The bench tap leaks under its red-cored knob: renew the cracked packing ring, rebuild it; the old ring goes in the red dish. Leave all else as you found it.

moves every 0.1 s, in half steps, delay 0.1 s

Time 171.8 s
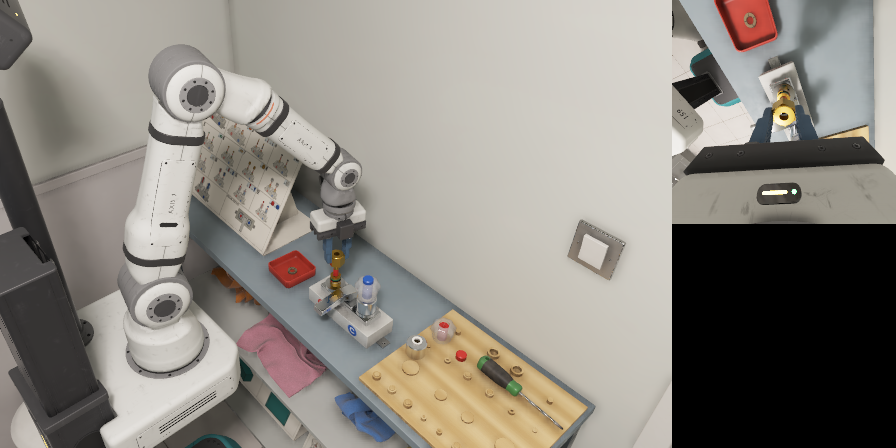C538 R506719501500600500591500541032e445600466

R501512498500494500500
R500512500500486500500
R500512500500480500500
R500512500500478500500
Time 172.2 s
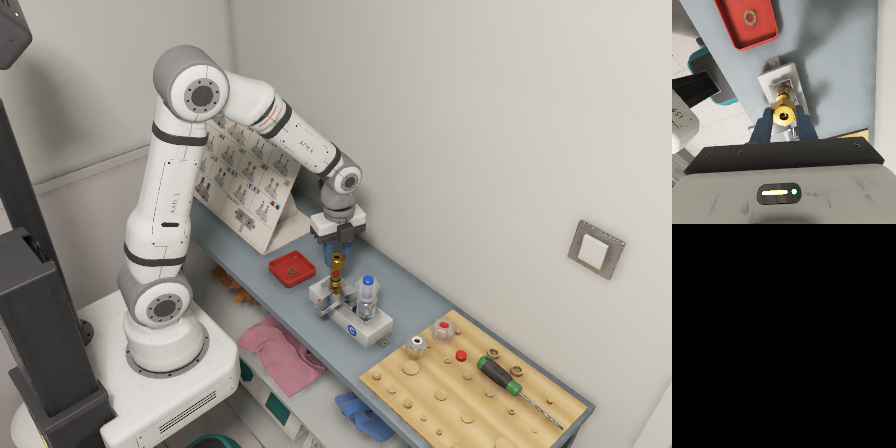C538 R506721501500600500589500545032e447600467

R498510499500480500500
R498508499500484500500
R500496500500508500500
hold
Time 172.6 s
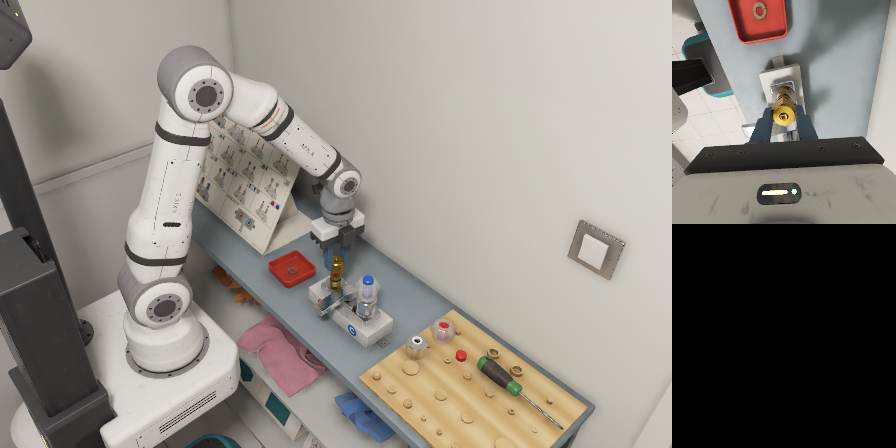C538 R506724501500600500582500557032e448601468

R502492501500508500500
hold
R500500500
hold
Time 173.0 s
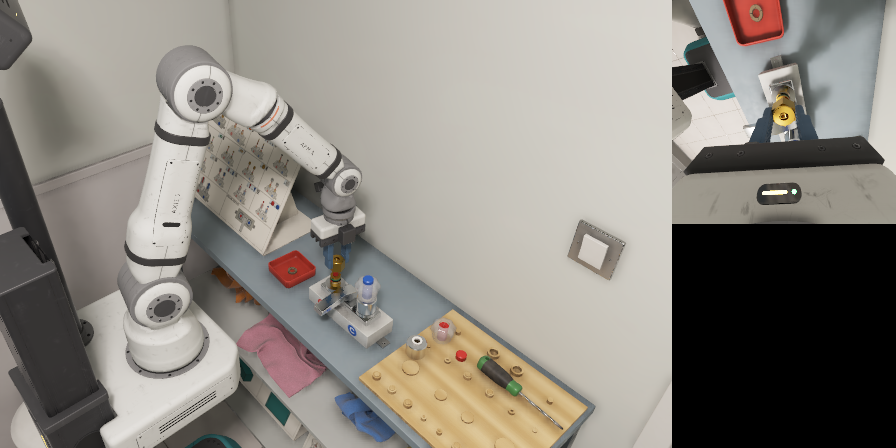C538 R506722501500600500585500552032e448601468

R500502500500494500500
R500506500500484500500
R500512500500468500500
R500518500500452500500
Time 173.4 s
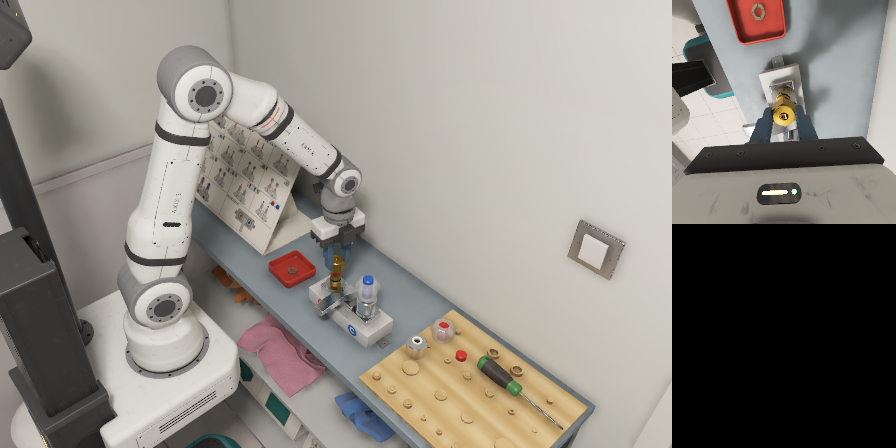C538 R506723501500600500583500556032e448601468

R498522499500444500500
R497526501500444500500
R497528501502442501500
R500526500502438501500
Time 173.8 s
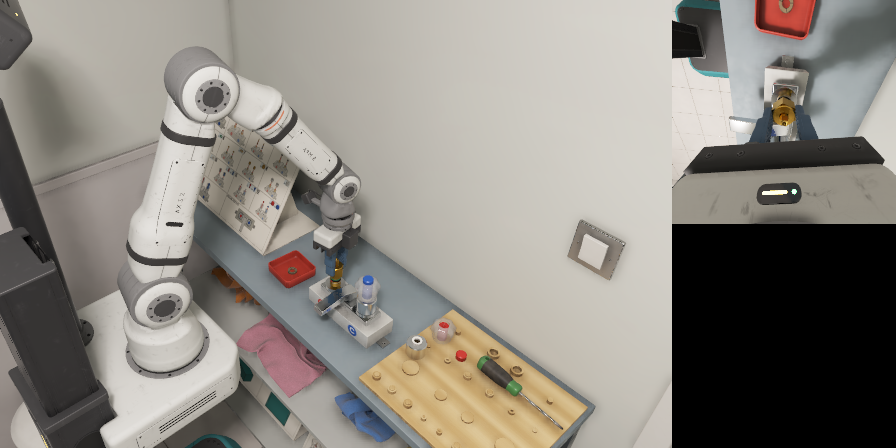C538 R506728501500600499558500582032e451602469

R500520500502426501500
R500512500501408498500
R498506499501404498500
R500504500500414500500
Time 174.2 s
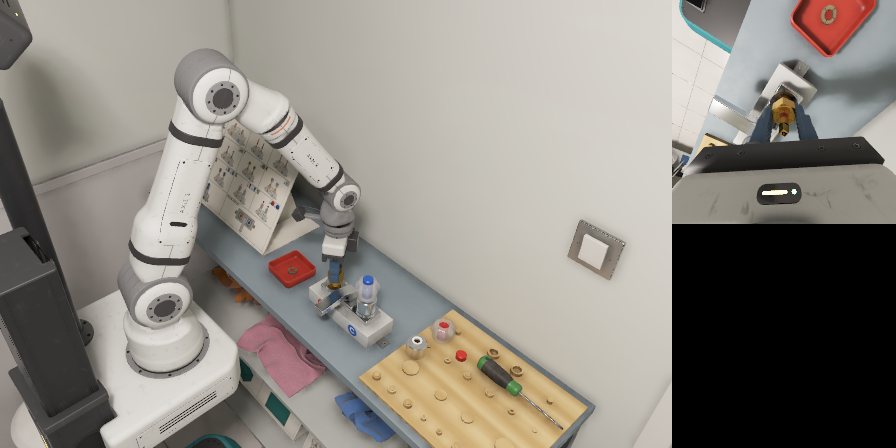C538 R506732501500600500509500600032e454603471

R500502500502440501500
R500502500502470501500
hold
hold
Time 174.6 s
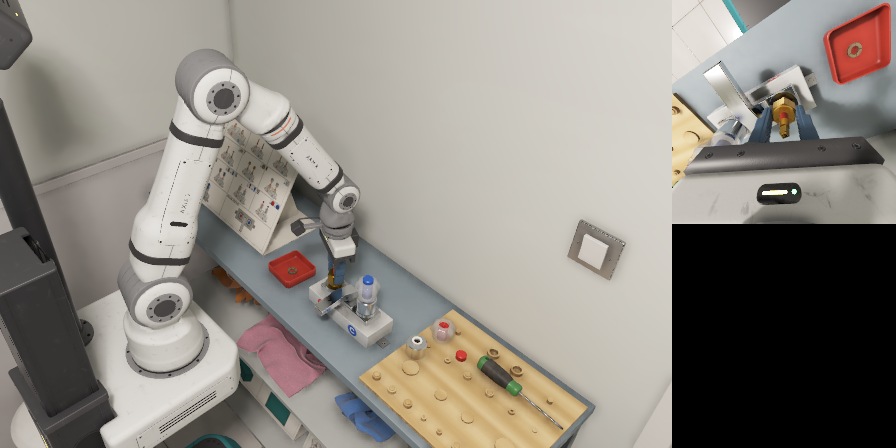C538 R506732501500600501469500595033e454603471

R500504500500540500500
R500506500498588499500
R500506500497618501500
R500506500499622502500
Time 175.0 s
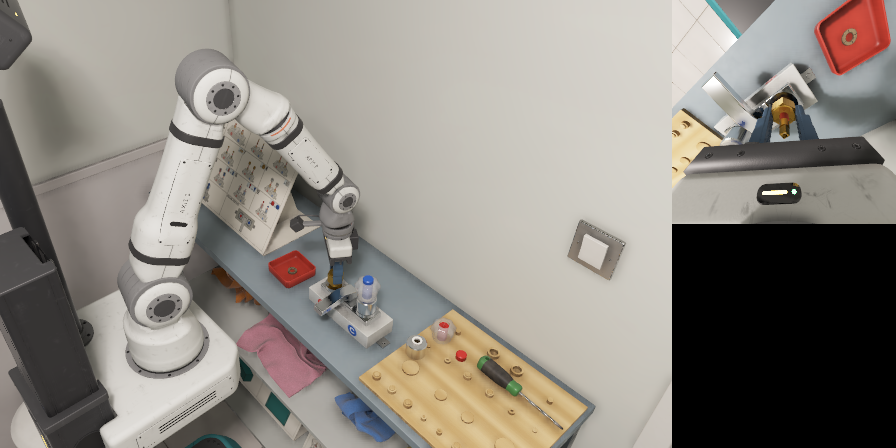C538 R506733501501600501495499600032e454603471

R499506502497622501500
R499506502497622501500
R499506502499624502500
R501506503499624502500
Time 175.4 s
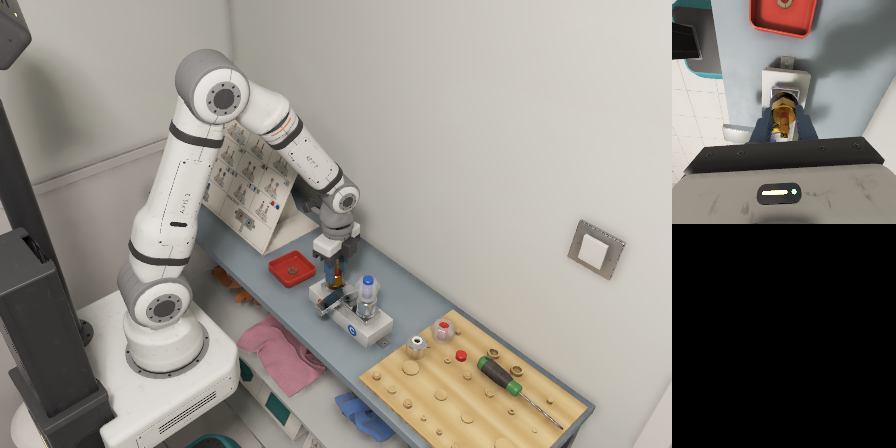C538 R506733501501600500570499571032e454603471

R501506503499624502500
R501506503499624502500
R501506503499624502500
R502506501499624502500
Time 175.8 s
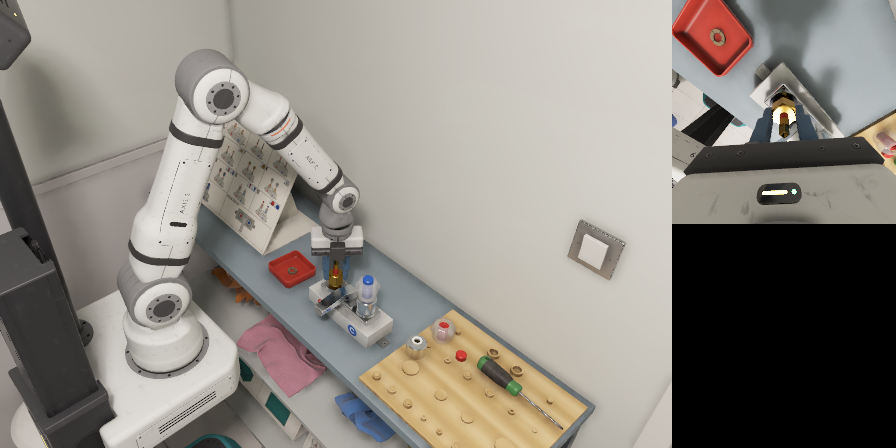C538 R506733501501600500600499495032e454603471

R502506501499624502500
R502506501499624502500
R503506502499622502500
R503506502499622502500
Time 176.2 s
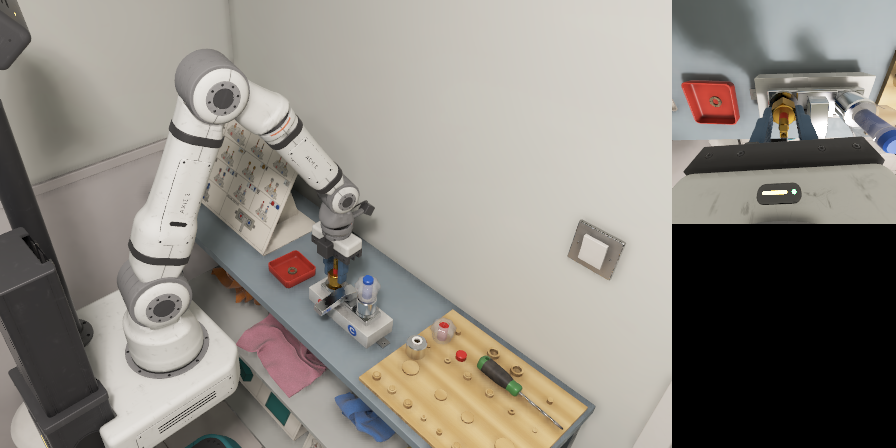C538 R506733501501600500562500422032e454603471

R504506500499624502500
R503506499499624502500
R503506499499624502500
R503506499499624502500
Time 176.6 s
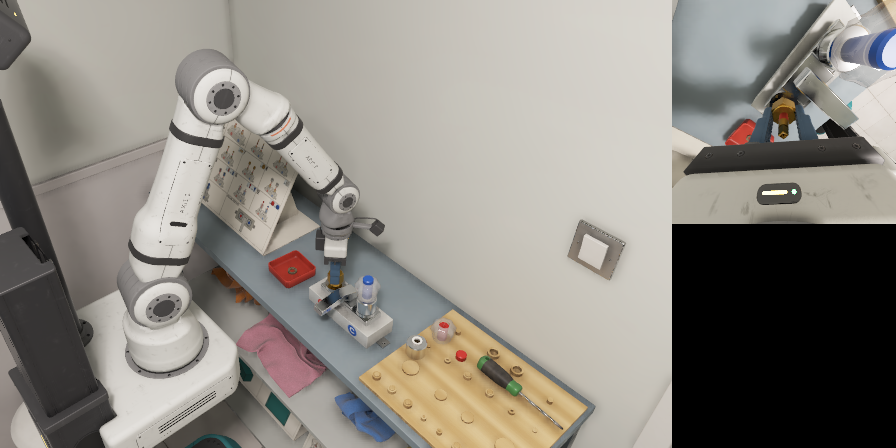C538 R506733501500600500483500401032e454603471

R503506499499624502500
R503506499497622501500
R501506498497622501500
R501506498497624501500
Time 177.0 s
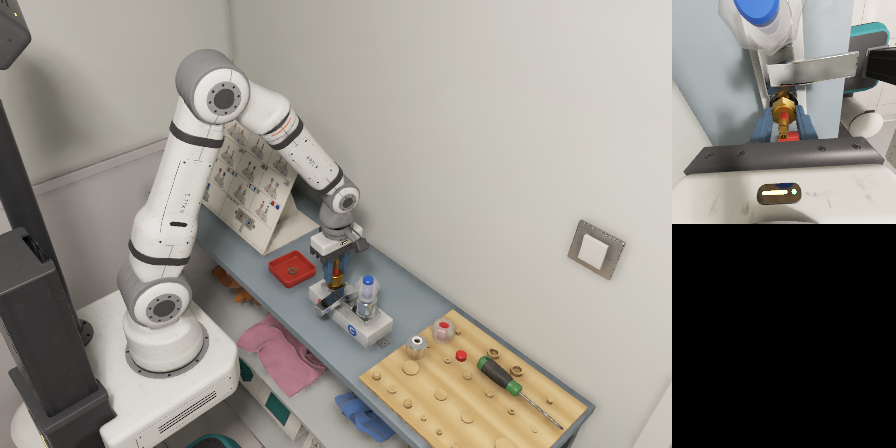C538 R506733501500600501415500447032e454603471

R501506498497624501500
R501506498499624502500
R501506498499624502500
R501506498497616501500
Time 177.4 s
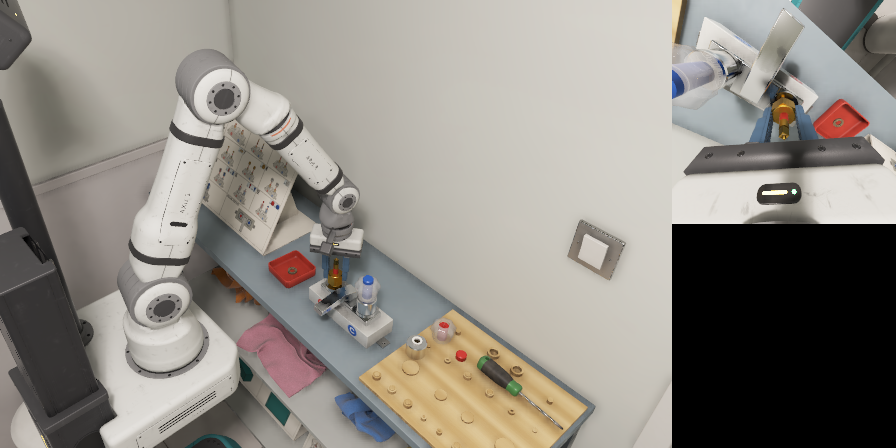C538 R506733501501600501404500528032e454603471

R499506497499576502500
R499506497499532502500
hold
hold
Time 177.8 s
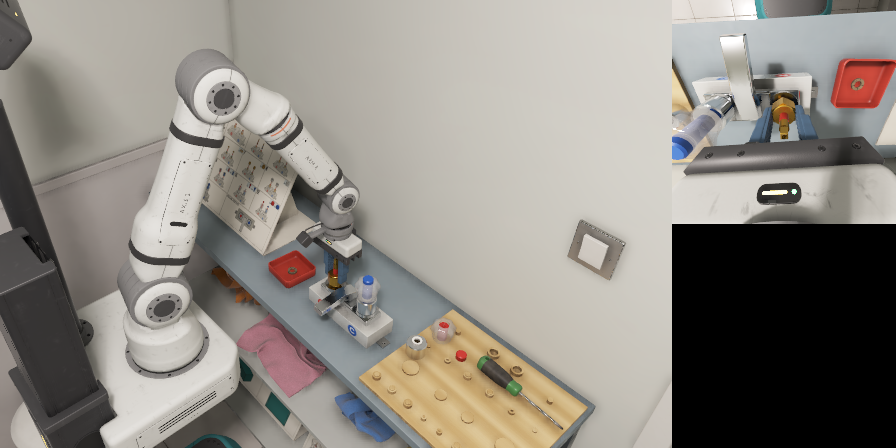C538 R506733501501600501432500573032e454603471

R500504500499502502512
R500504500499494502500
R500504500499454502500
R500502500499408502500
R500498500500380500500
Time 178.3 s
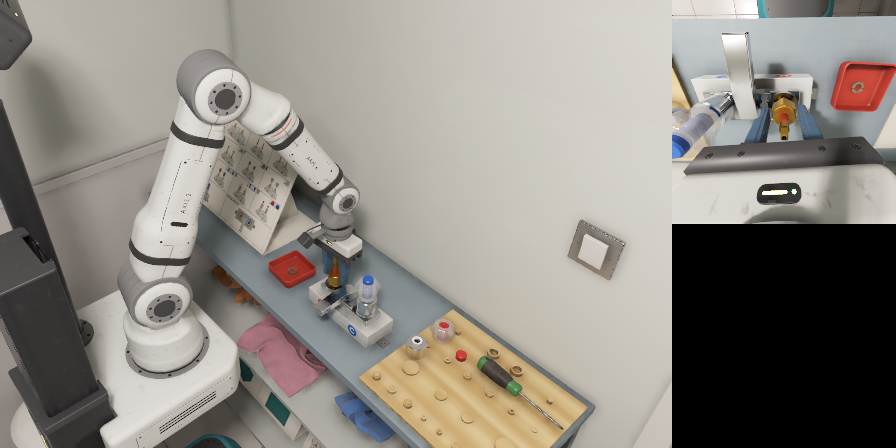C538 R506734501500600500424500565044e455604471

R498498499502374501500
R500500500502376501500
R501500498500376500500
R500500500500374500500
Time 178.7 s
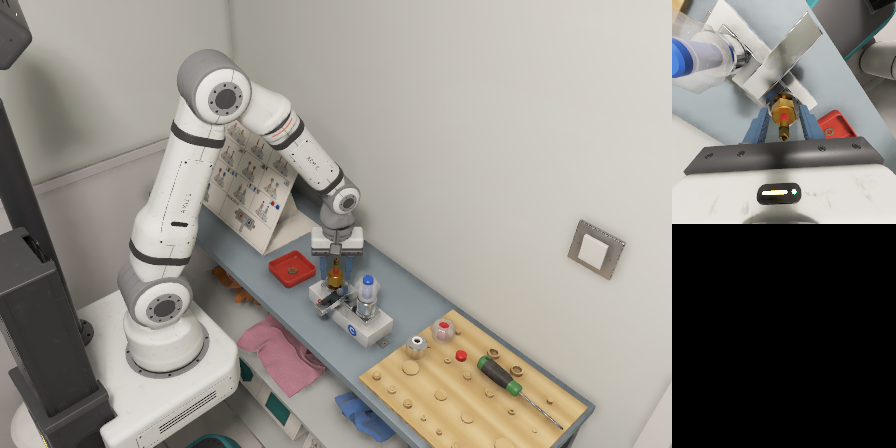C538 R506733501500600501401500487044e455604471

R498500499500374500500
R500500500502376501500
R500500500502376501500
R500500500500374500500
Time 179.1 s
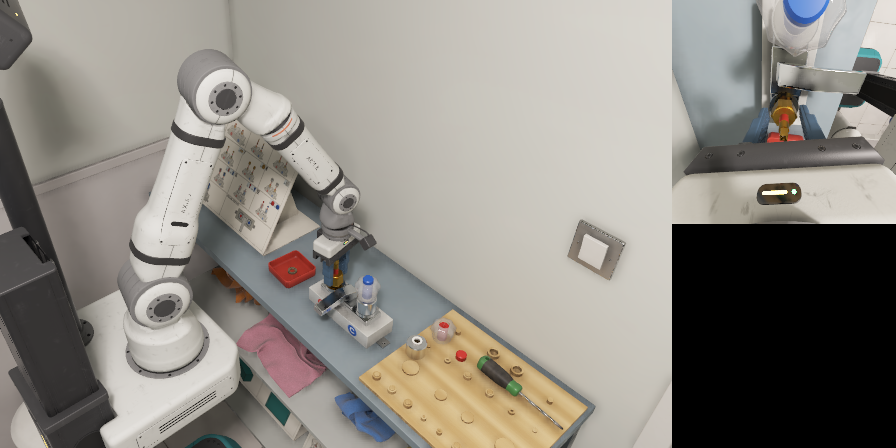C538 R506733501500600500446500416044e455604471

R500500500500374500500
R500500500500374500500
R500500500502376501500
R500500500500376500500
